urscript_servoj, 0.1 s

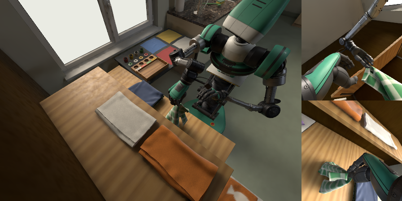R joints 92 13 -53 75 42 -106 55, 616 -47 329, -8 3 -100, 97 -22 -9, 0, tips 14 40 125, 22 49 125, 5 50 126, -13 47 122, -28 48 109. L joints 24 32 -46 127 -82 -37 85, 507 18 314, 98 -20 -6, -1 22 -97, 31, tips 15 -24 124, 21 -70 125, 4 -71 125, -13 -70 121, -27 -72 109. Torso joints 224. Base. Camera 994 158 949, -39 -43 -81, -69 72 -6
servoj([1.6075, 0.2196, -0.9256, 1.3105, 0.7351, -1.8472, 0.9684]) # right
rq_move(255) # right
set_thumb([0.014, 0.040, 0.125]) # right
set_index([0.022, 0.049, 0.125]) # right
set_middle([0.005, 0.050, 0.126]) # right
set_ring([-0.013, 0.047, 0.122]) # right
set_little([-0.028, 0.048, 0.109]) # right
servoj([0.4244, 0.5599, -0.8085, 2.2129, -1.4346, -0.6450, 1.4882]) # left
rq_move(172) # left
set_thumb([0.015, -0.024, 0.124]) # left
set_index([0.021, -0.070, 0.125]) # left
set_middle([0.004, -0.071, 0.125]) # left
set_ring([-0.013, -0.070, 0.121]) # left
set_little([-0.027, -0.072, 0.109]) # left
set_torso([0.224])
set_base([0.000, 0.000, 0.0000])

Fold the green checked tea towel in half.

servoj([1.5969, 0.2057, -0.9276, 1.2840, 0.7438, -1.8750, 0.9819]) # right
set_thumb([0.021, 0.085, 0.097]) # right
set_index([0.018, 0.024, 0.111]) # right
set_middle([0.005, 0.036, 0.117]) # right
set_little([-0.028, 0.049, 0.109]) # right
servoj([0.4447, 0.5677, -0.8305, 2.1942, -1.4756, -0.6236, 1.4392]) # left
set_middle([0.004, -0.070, 0.125]) # left
set_little([-0.027, -0.073, 0.109]) # left
set_base([0.000, 0.000, -0.0001])
